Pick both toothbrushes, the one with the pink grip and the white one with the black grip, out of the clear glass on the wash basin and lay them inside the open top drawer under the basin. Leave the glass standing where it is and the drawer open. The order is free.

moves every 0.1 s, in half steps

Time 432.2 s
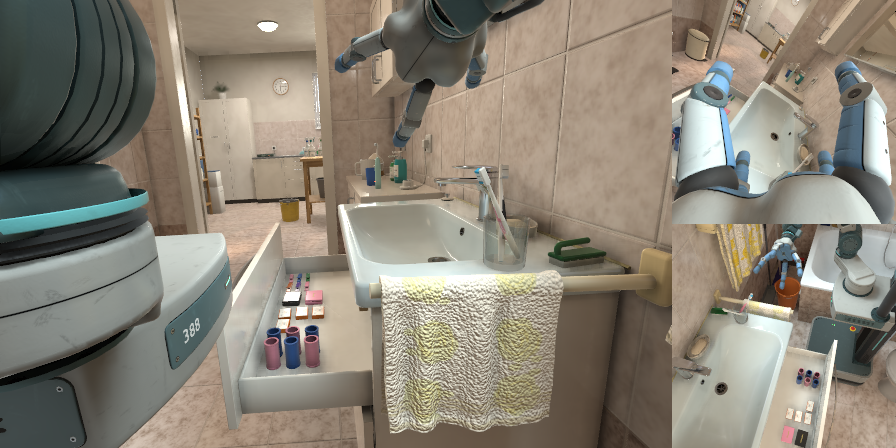C513 R526478378496514599599516502160t500407658i593500658m500593658r407500658e491429291

hold
Ri503500499r497500499
Ri511500495r489500495
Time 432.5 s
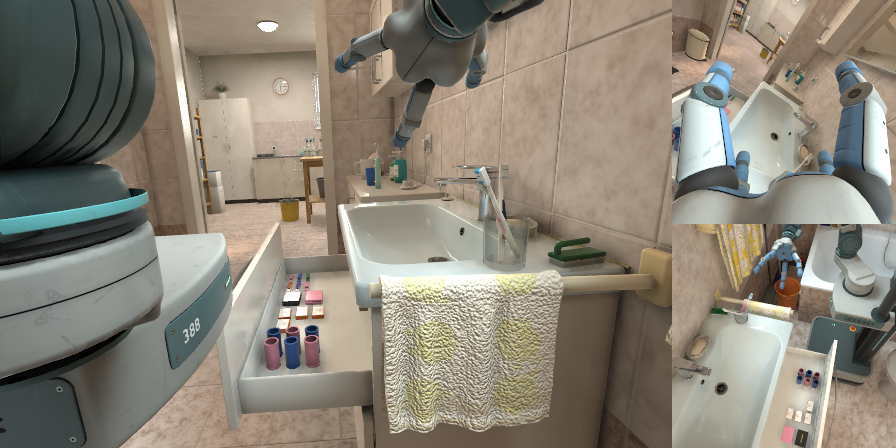C513 R526478378496514599599516502160t500407658i594500657m500593658r406500657e491429291

Ri518500490r482500490
Ri523500486r477500486
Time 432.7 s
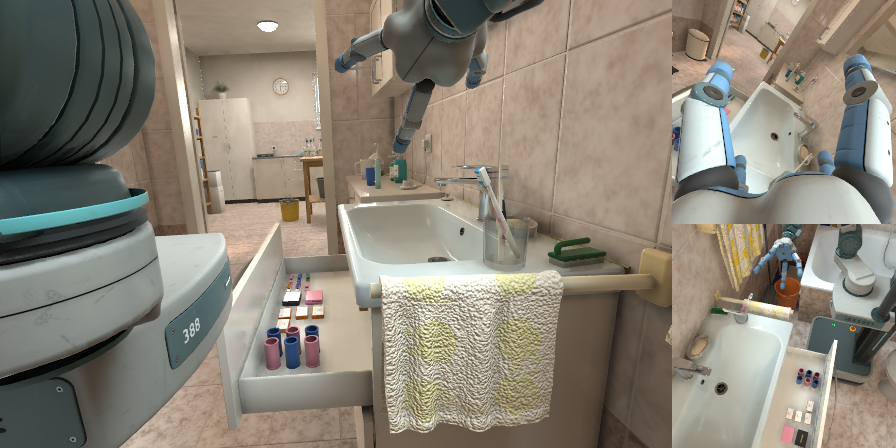C513 R526478378496514599599516502160t500407658i605500652m500593658r395500652e491429291

Ri515500490r485500490
Ri514500490r486500490
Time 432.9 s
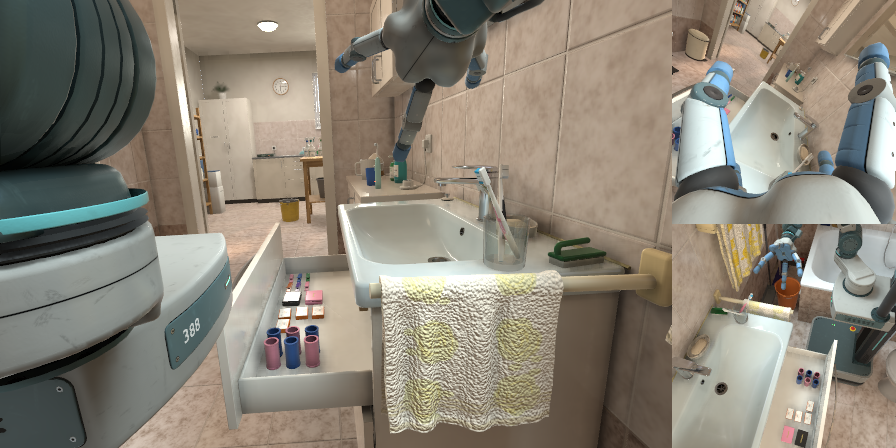C513 R526478378496514599599516502160t500407658i616500645m500593658r384500645e491429291

Ri509500492r491500492
hold
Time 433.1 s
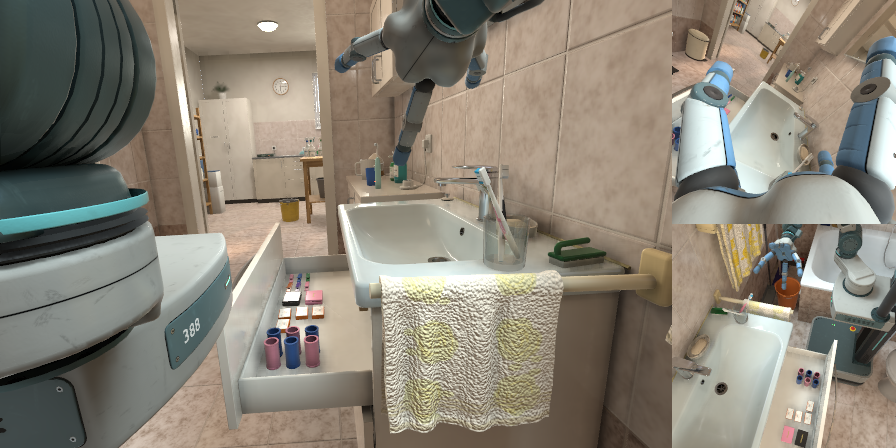C513 R526478378496514599599516502160t500407658i622500640m500593658r378500640e491429291

Rt500501500m500499500
R502502501496500499500t500512500m500488500
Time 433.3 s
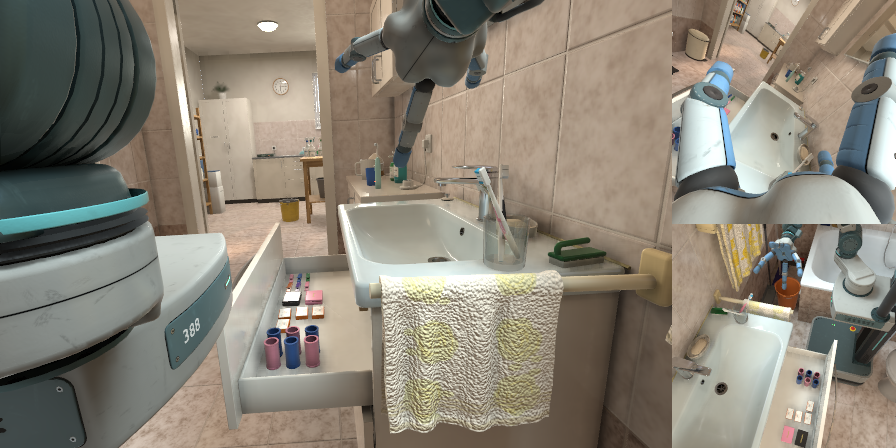C513 R526478378496514599599516502160t500407658i624500638m500593658r376500638e491429291

R506508500493500496500
R515516500484500489500t500511499m500489499
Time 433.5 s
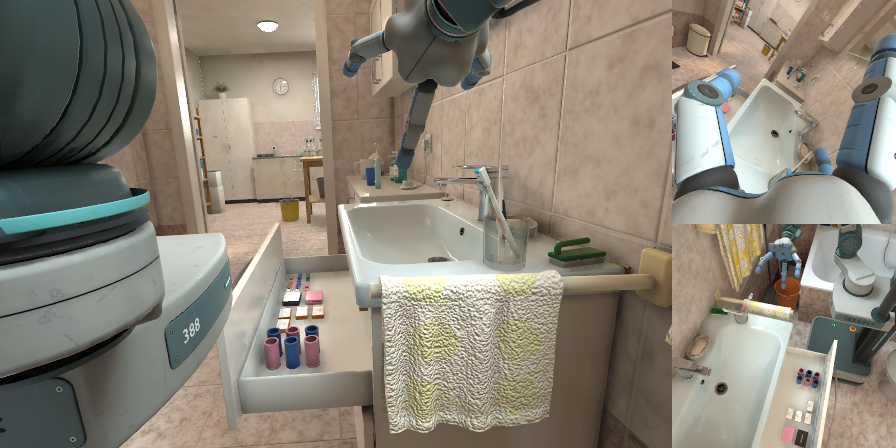C513 R527479378496517598599514501146t500418658i624500638m500583658r376500638e491429291

R525524501473502484500t500510499m500490499
R533532501462502479500t500511500m500489500
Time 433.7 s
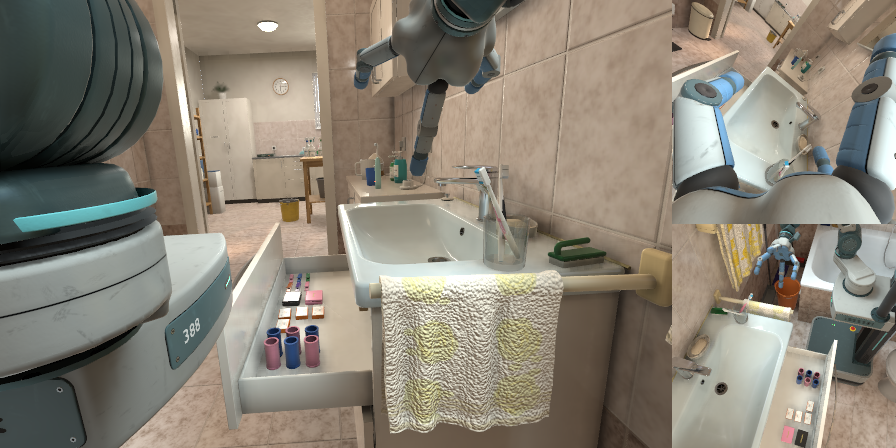C513 R530482378498528596600507500134t500424657i624500638m500577657r376500638e489428292

R540540499457502475500t500513500m500488500
R547546497454500470500t500513500m500488500
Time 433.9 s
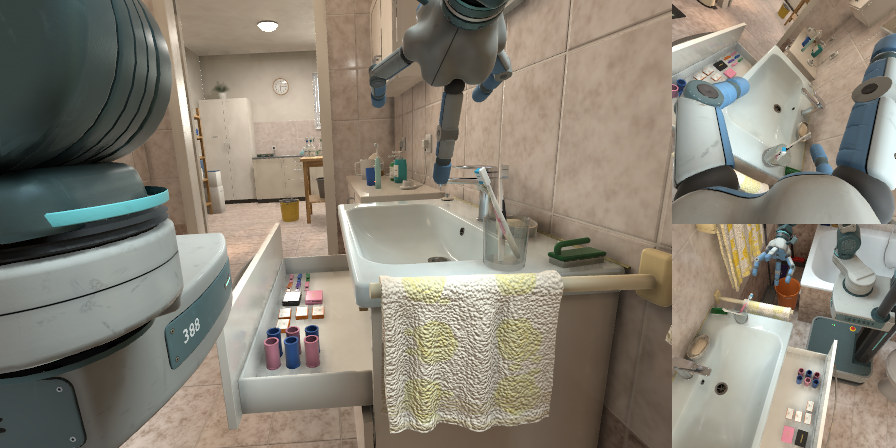C513 R534486378501539592600500499123t500430657i624500638m500572658r376500638e486426293

R549548495455498468500t500512500m500488500
R556552493460494466500t500512500m500488500
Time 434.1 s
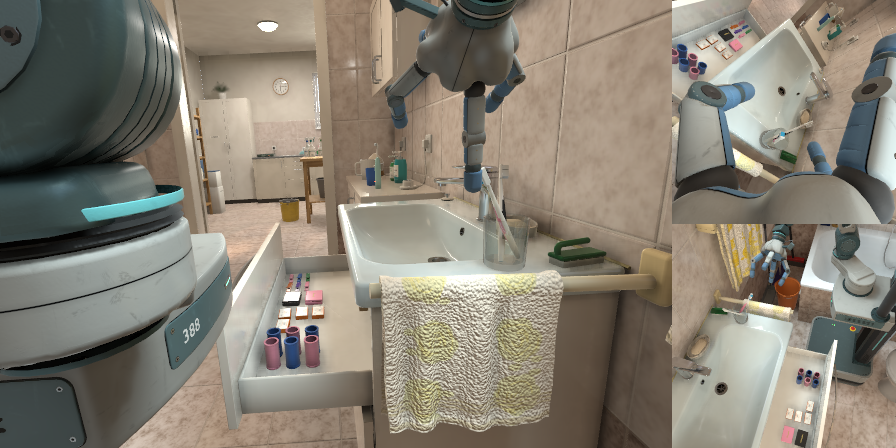C513 R540493377507556582599485502105t500439657i624500638m500563658r376500638e485425295

R562556489467488463500t500512500m500488500
R565560483474482461500t500512500m500488500
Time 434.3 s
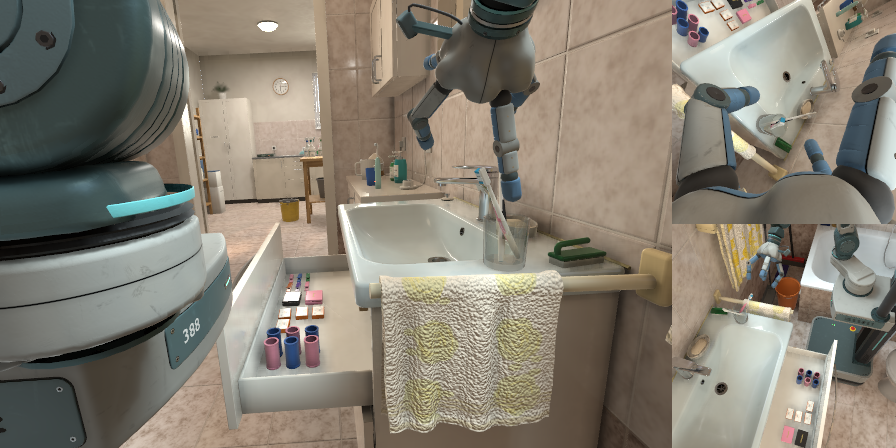C513 R547499376510564576596472510090t500447657i624500638m500556658r376500638e487426297

R566560481478478460500t500512500m500488500
R560558486483476464500t500512500m500488500
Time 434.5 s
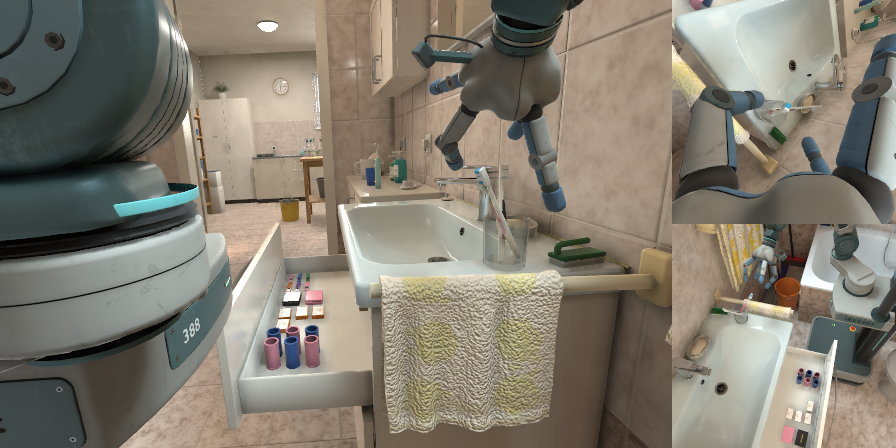C513 R554506374513568573589460521076t500454657i624500638m500550658r376500638e492428299

R554554493488478469500t500512500m500488500
R539546501492484479500t500512500m500488500
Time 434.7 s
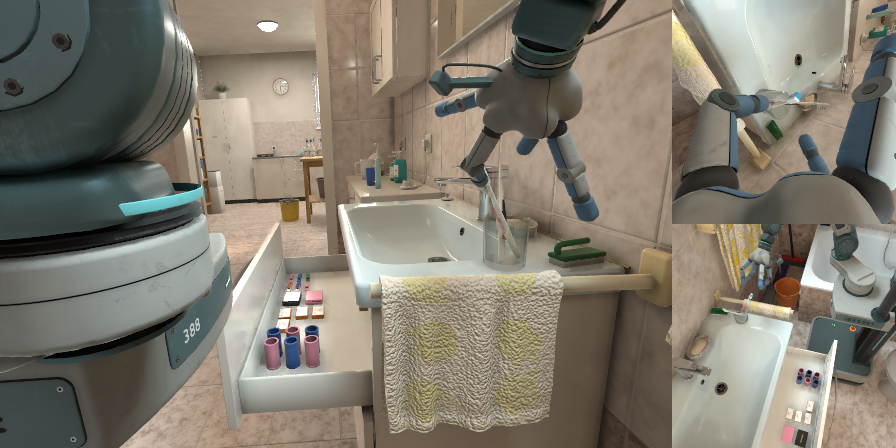C513 R560512373514569571583452530061t500462657i624500638m500543658r376500638e498430300

R523532509495492488500t500512500m500487500
R509518511t500505500m500487500
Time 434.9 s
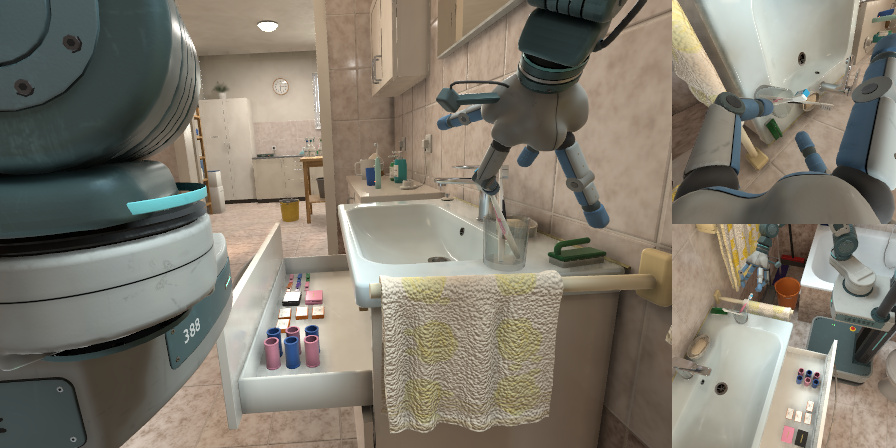C513 R562515374515569570581450532047t500469658i624500638m500535658r376500638e501432302

R504508509t500505500m500493500
R501504504500500500500t500503500m500494500
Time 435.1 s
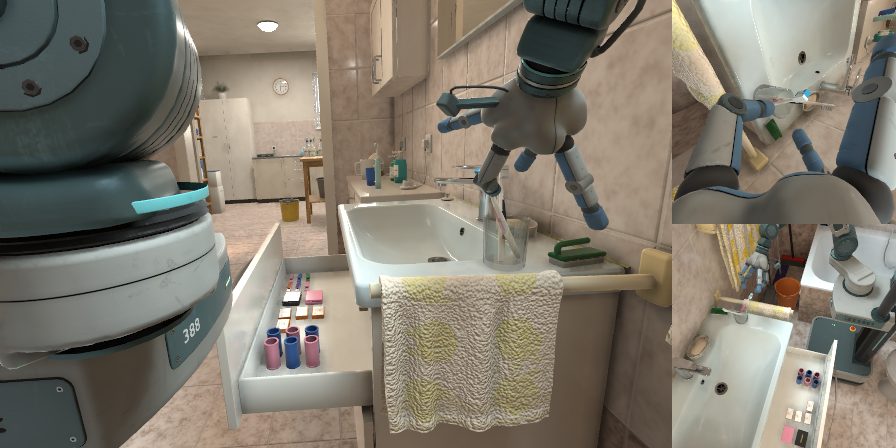C513 R562515375515569570581450532040t500471658i624500638m500530658r376500638e502432302

Rt500503499m500496498
Rt500507497i498500502m500489496r502500502
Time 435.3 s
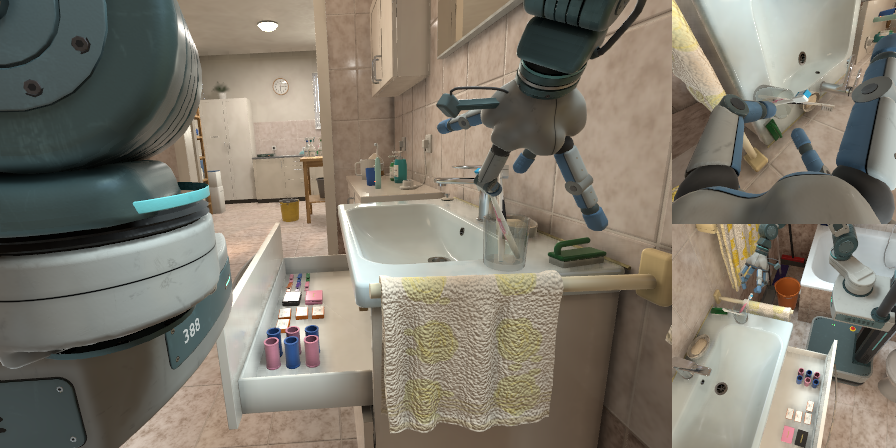C513 R562515375515569570580450532035t500473657i624500638m500527657r376500638e502432303

Rt500503499i499500500m500495498r501500500
Rt500506498i497500503m500491497r503500503
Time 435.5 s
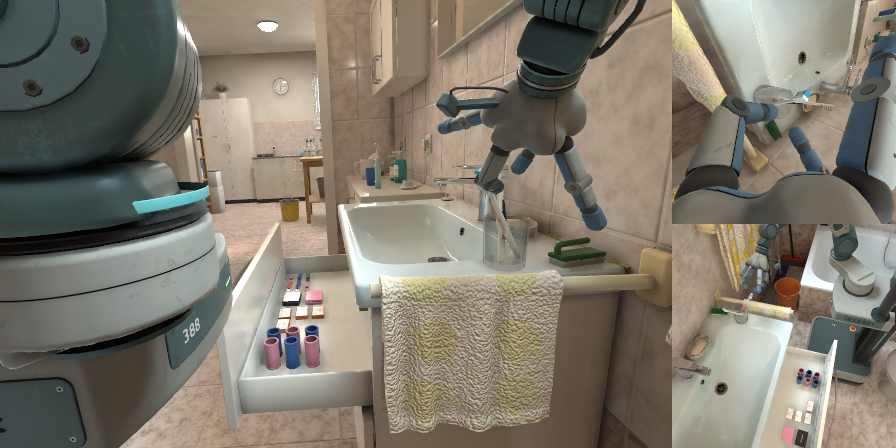C513 R562515375515569570580450532027t500476656i623500639m500522655r377500639e502432303

R501504504t500507497i494500505m500488495r506500505
R501512511t500499501i501500499m500501501r499500499
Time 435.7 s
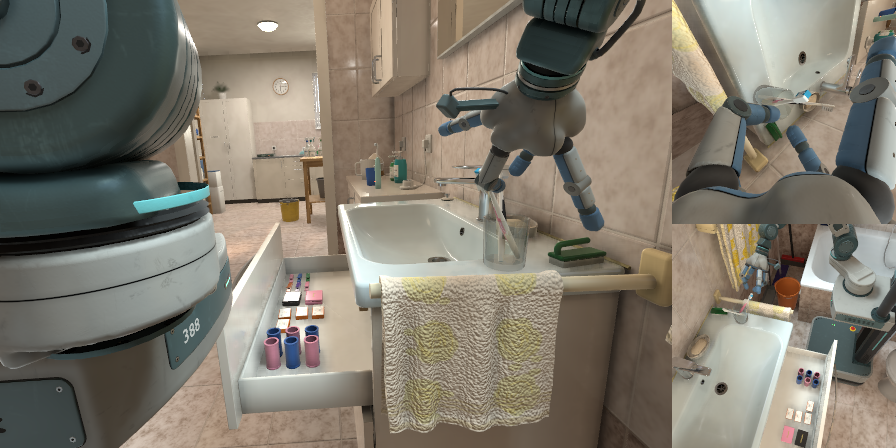C513 R562516376515569570581450532016t500481654i620500642m500516653r380500642e502433303

R506524523t500494503m500508504
R508536536m500511505
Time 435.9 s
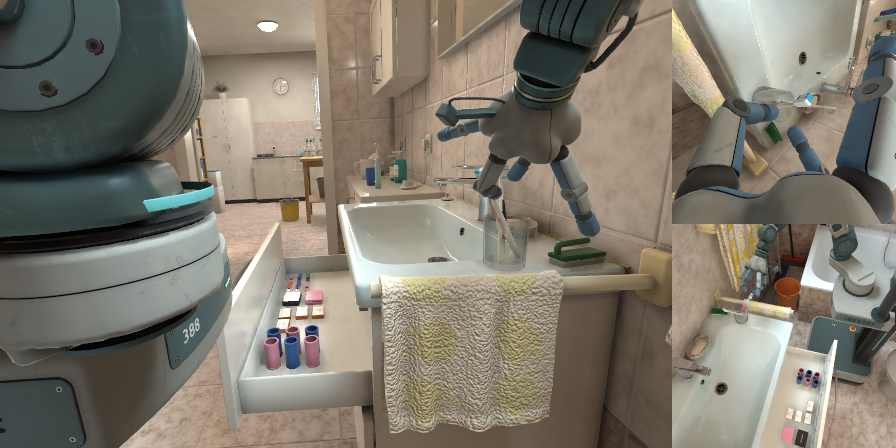C513 R563519379515569571581450532027t500476657i623500639m500522656r377500639e504433304

R511542543
R509540542
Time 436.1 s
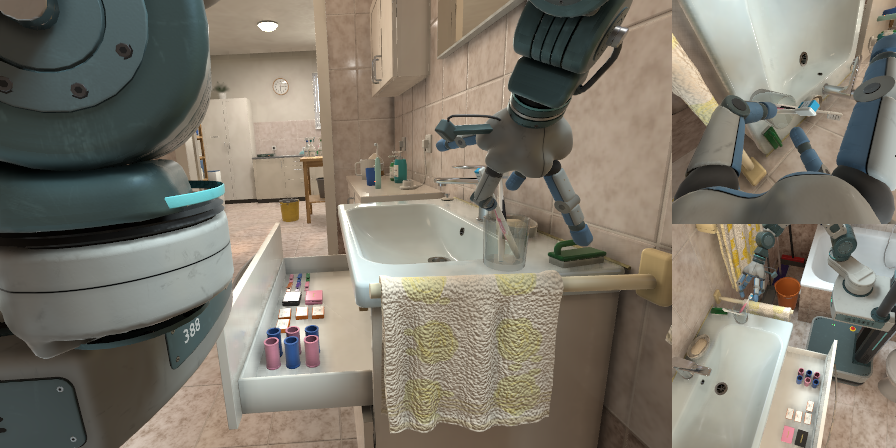C513 R564523383514569571581450532033t500474657i623500639m500526657r377500639e507436308

R508532531
R504522522
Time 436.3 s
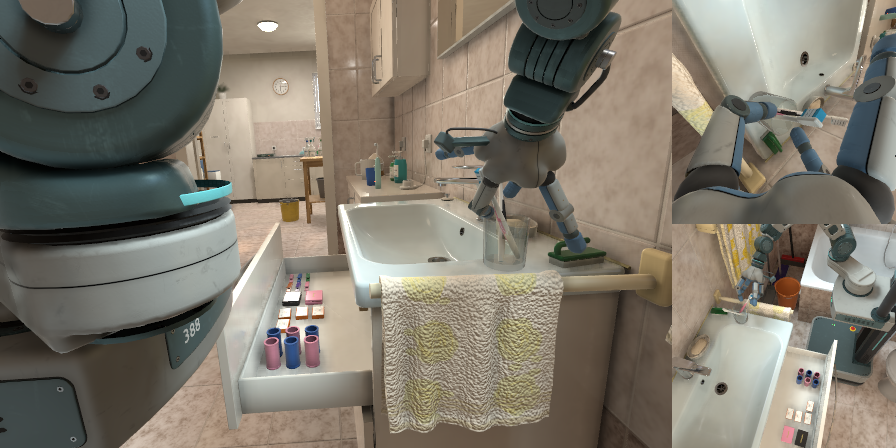C513 R564526386514570570581450532033t500474657i624500639m500526658r376500639e510437311

R502514515
R502508509
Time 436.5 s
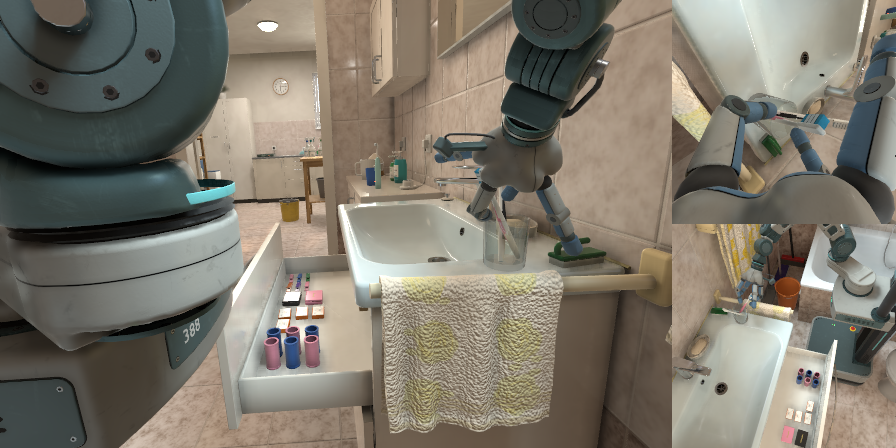C513 R565528388515569570581450532033t500474657i624500639m500526658r376500639e511438312

R501504504
hold
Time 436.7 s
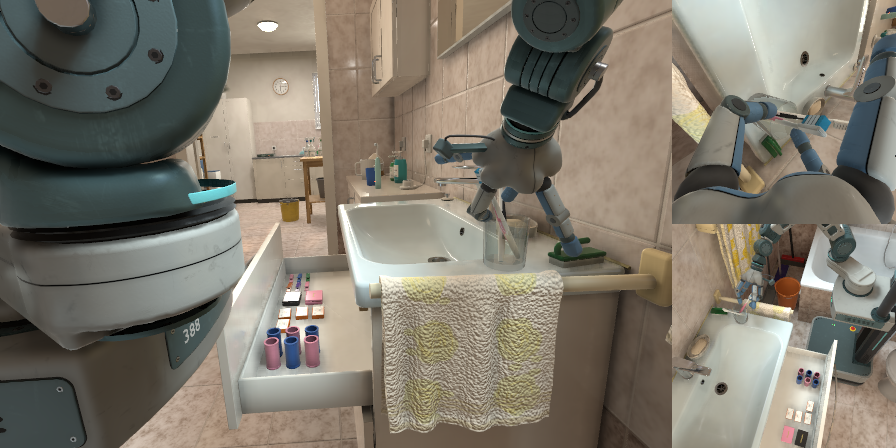C513 R565528388515569570581450532033t500474657i624500638m500526658r376500638e511438313

R500500500
hold
Rt500501500m500499500
Rt500505500m500495500
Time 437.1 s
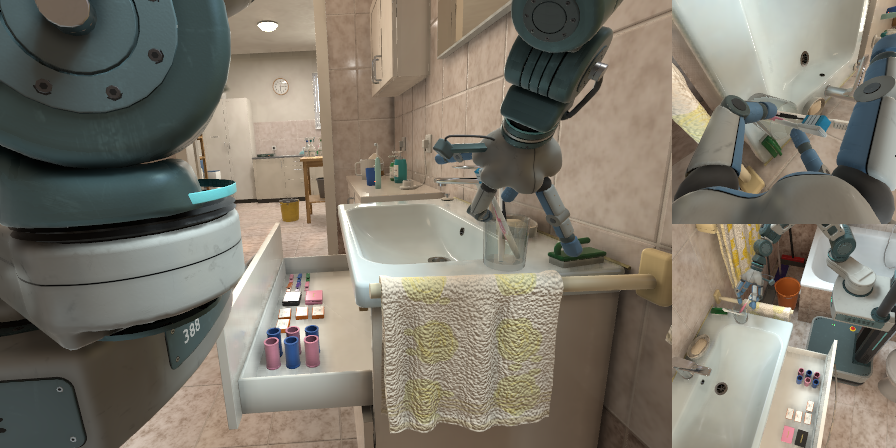C513 R565528388515569570581450532033t500474657i624500638m500526658r376500638e511439313

hold
Rt500505500m500495500
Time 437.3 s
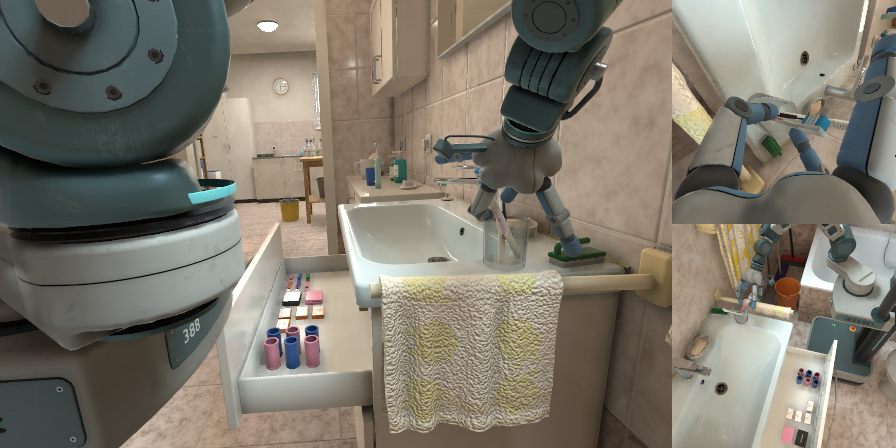C513 R565528388515569570581450532026t500478658i624500638m500523658r376500638e511439313

Rt500505500m500495500
Rt500505500m500495500
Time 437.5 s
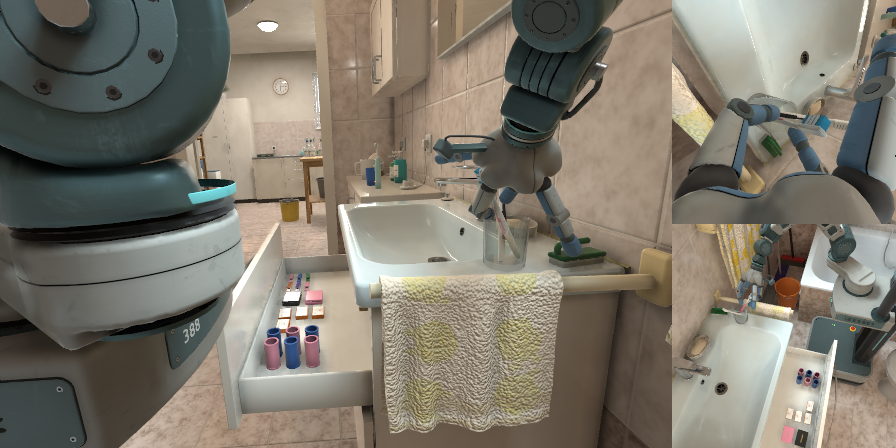C513 R565528388515569570581450532021t500480658i624500638m500521658r376500638e511439313

Rt500505500m500495500
Rt500505500m500495500
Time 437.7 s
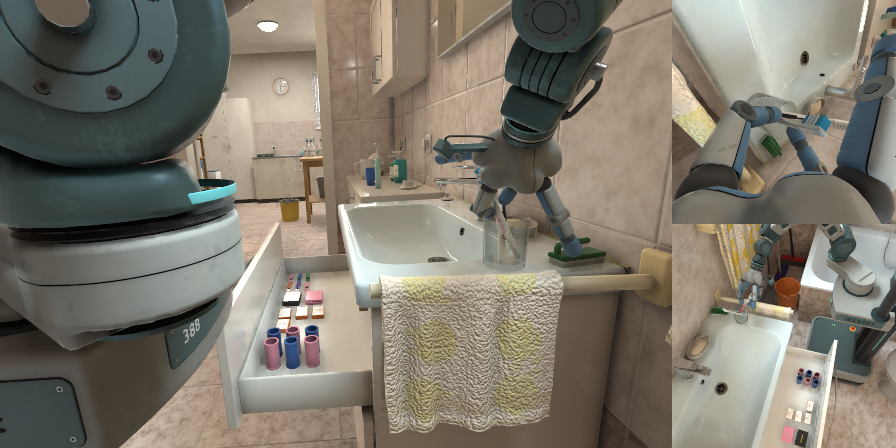C513 R565528388515569570581450532015t500483658i624500638m500518658r376500638e511439313

Rt500505500m500495500
Rt500505500m500495500
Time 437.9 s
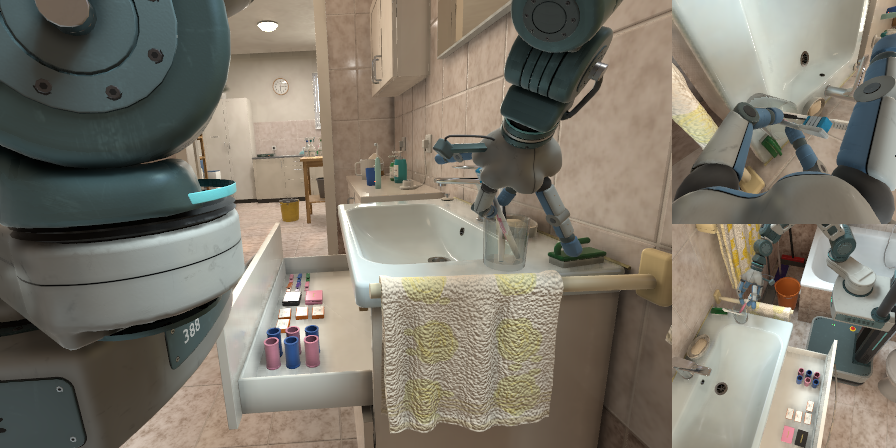C513 R565528388515569570581450532011t500486658i624500638m500515658r376500638e511439313

Rt500501500m500497500
Rt500505497i499500501m500491495r501500501
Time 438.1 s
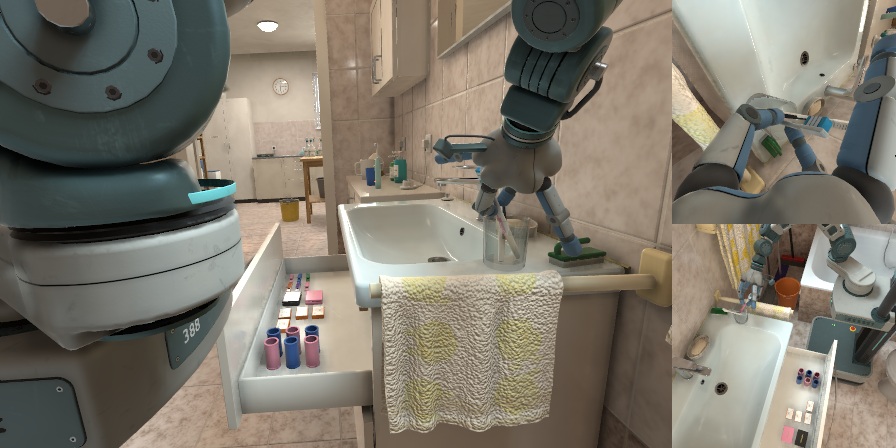C513 R565528388515569570581450532008t500487658i624500638m500514658r376500638e511438313

Rt500510494i494500505m500483490r506500505
Rt500514491i493500506m500479486r507500506
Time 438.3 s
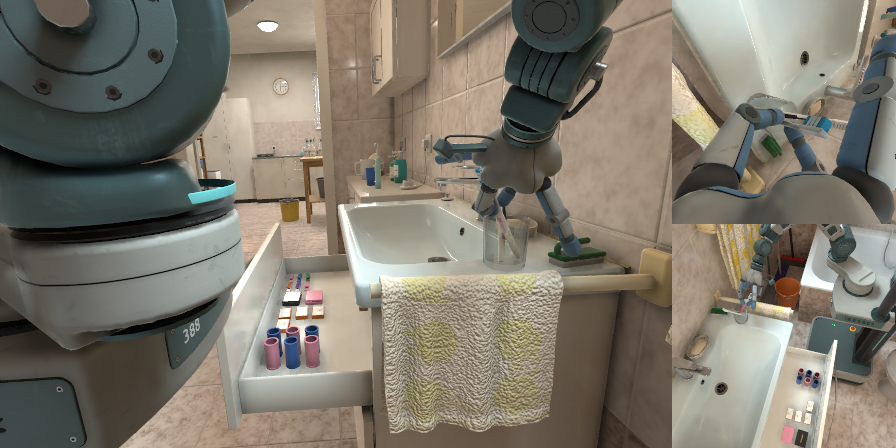C513 R565528388515569570581450532006t500488657i622500640m500513657r378500640e511439313

Ri493500506m500480487r507500506
R498498499t500514493i493500505m500480488r507500505
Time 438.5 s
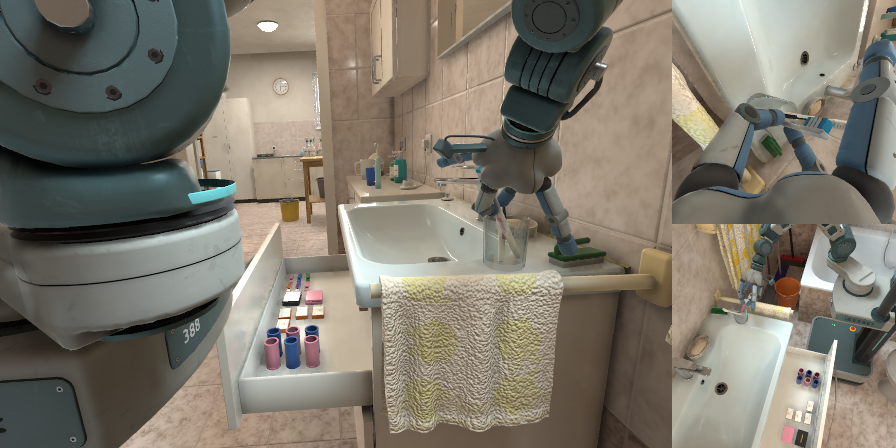C513 R565528388515569570581450532005t500488657i619500643m500513657r381500643e511439313

R498494499t500513493i493500505r507500505
R494484498i493500505r507500505
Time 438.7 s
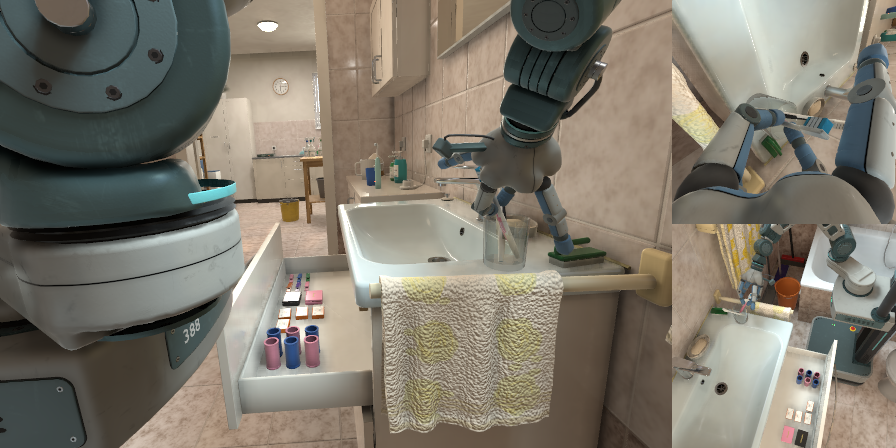C513 R565528388515569570581450532005t500489657i613500647m500513657r387500647e511438313

R489472495i493500505r507500505
R483456493i493500505r507500505
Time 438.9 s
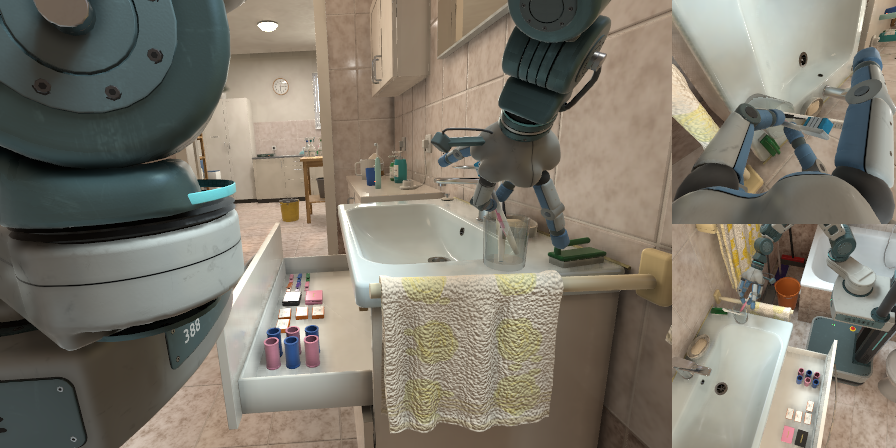C513 R564525388515569571581450532005t500489657i610500650m500513657r390500650e509437312

R476440491
R474430490
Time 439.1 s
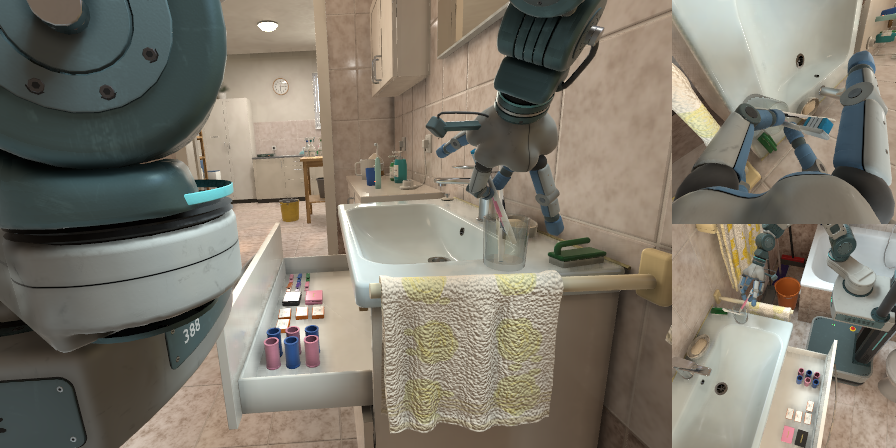C513 R561519387515569570581450532005t500489657i606500652m500513657r394500652e504433310

R472428490i501500499m500479488r499500499
R477442493
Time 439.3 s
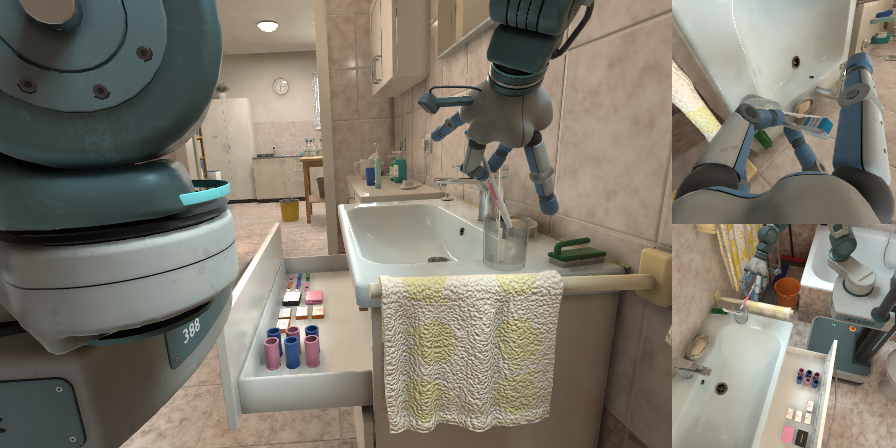C513 R558511386515569570581450532005t500489657i605500653m500513657r395500653e499430308

R485460496
R492480498i498500501r502500501
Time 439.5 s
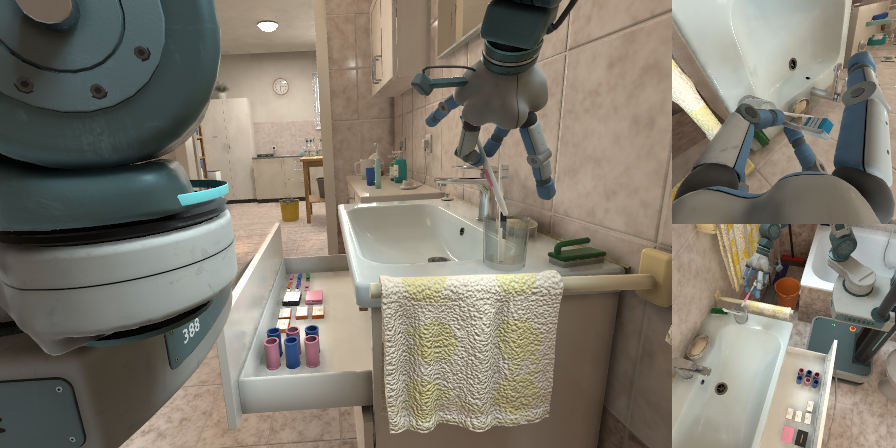C513 R556507385515569570581450532005t500489657i606500652m500513657r394500652e496429306

Ri496500502r504500502
hold
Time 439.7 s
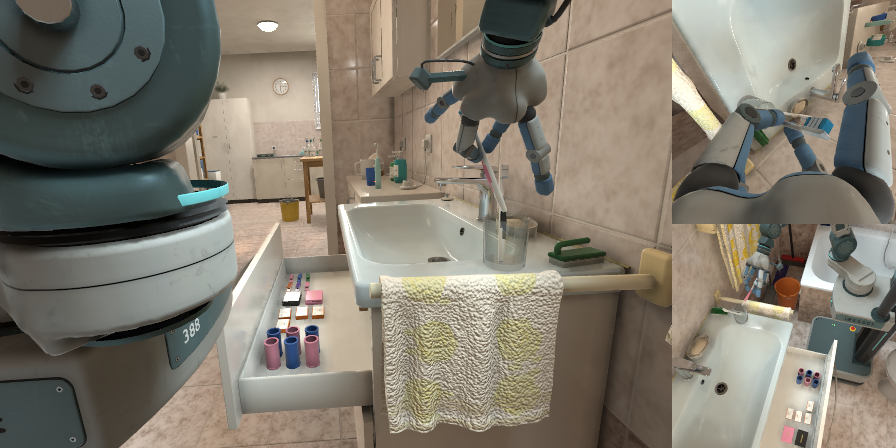C513 R556506385515569570581450532005t500489657i605500652m500513657r395500652e495428306

Ri496500502r504500502
Ri496500502r504500502
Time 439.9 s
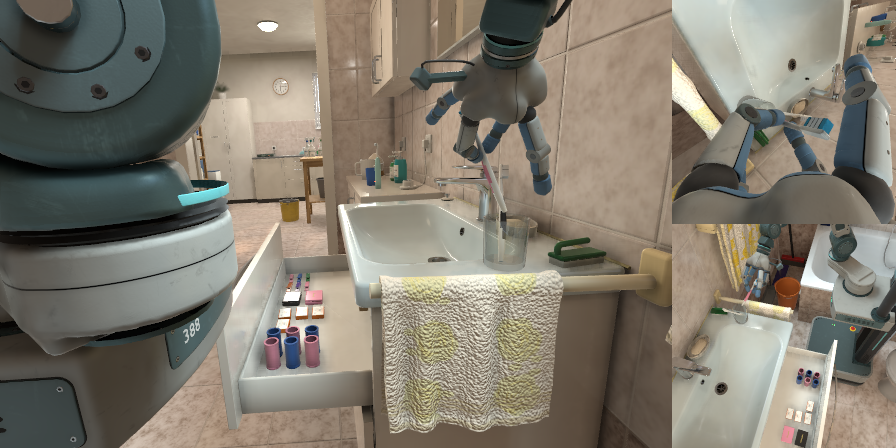C513 R556506385515569570581450532005t500489657i602500654m500513657r398500654e495428306

R493500504500502500500
R480500511499504502500
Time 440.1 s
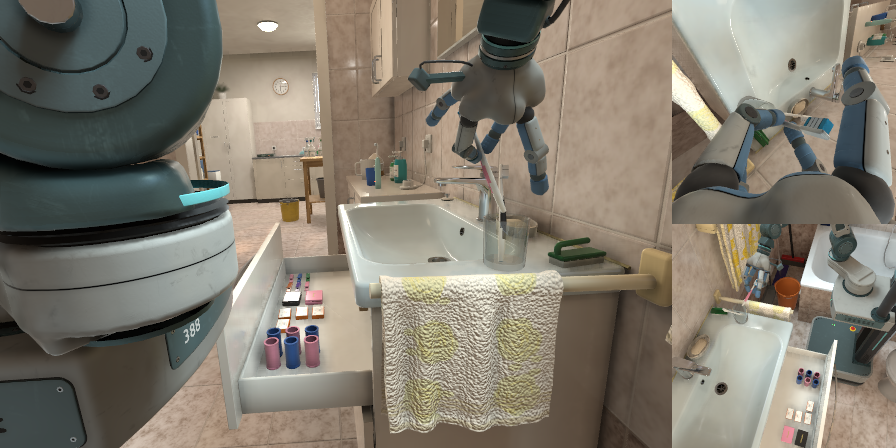C513 R555506385515570570581450531005t500489657i600500655m500513657r400500655e495428306

R457502525501508504500i497500501r503500501
R435504538500512506500
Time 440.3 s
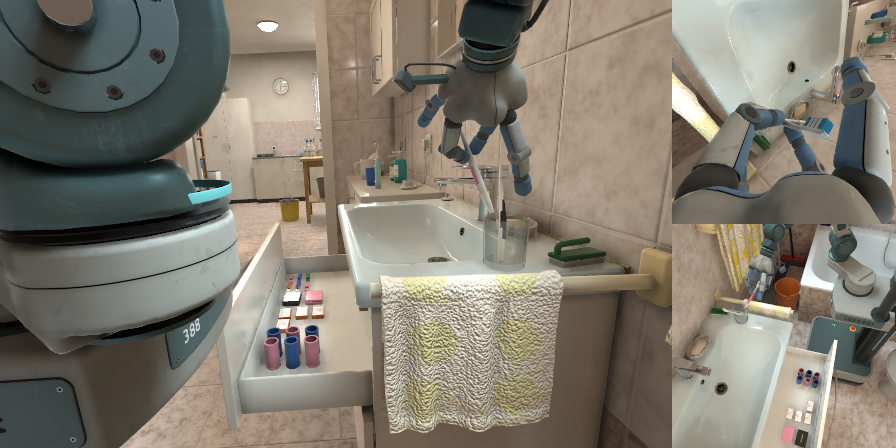C513 R550506389516570570583452528005t500489657i599500655m500513657r401500655e492427307

R411508549498518508500
R395510559498522508500
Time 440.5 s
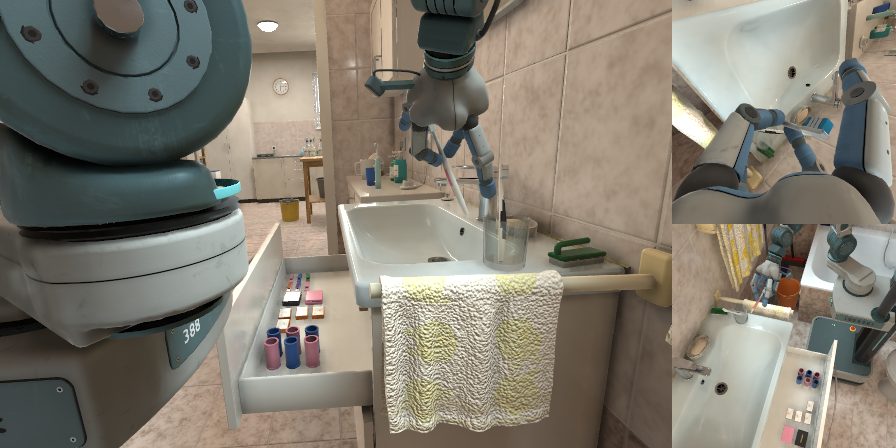C513 R540507394519571568586455523005t500489657i597500656m500513657r402500656e486425307

R388512564496524507500
R386514563494524507500
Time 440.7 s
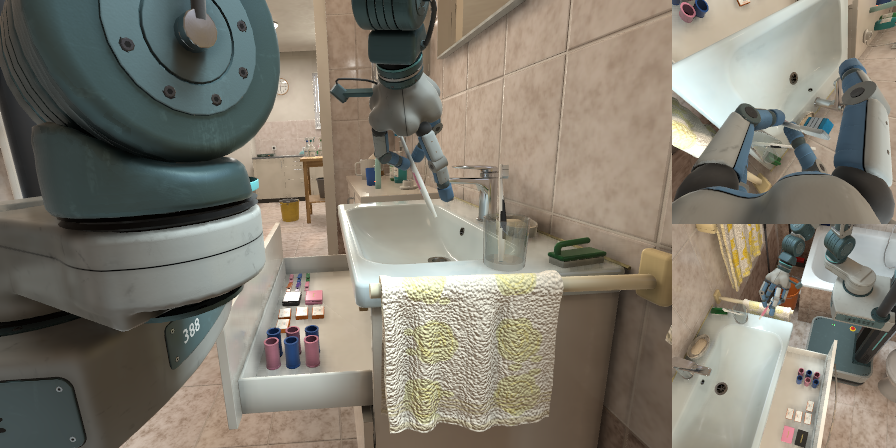C513 R528509401523572565589457516005t500489657i597500656m500513657r403500656e480423308

R384518562492524506500
R387522561490526505500
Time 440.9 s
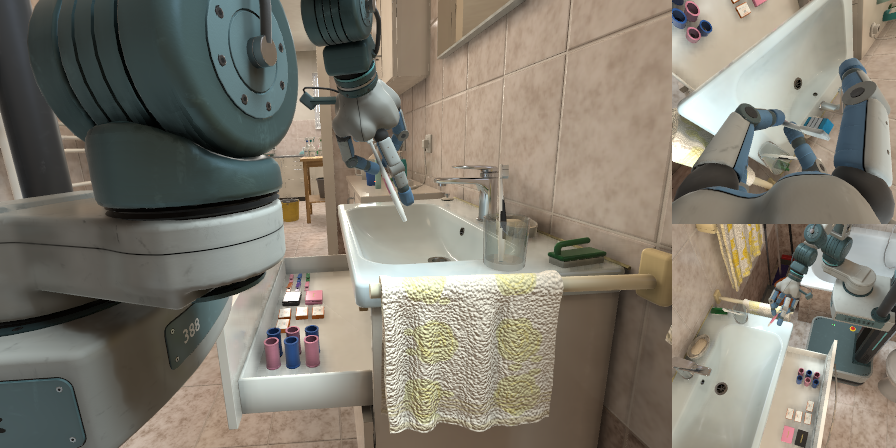C513 R516511407527575561591460509005t500489657i597500656m500513657r403500656e477422310

R389528560489528503500e497504570
R391536560487530501500e488510601
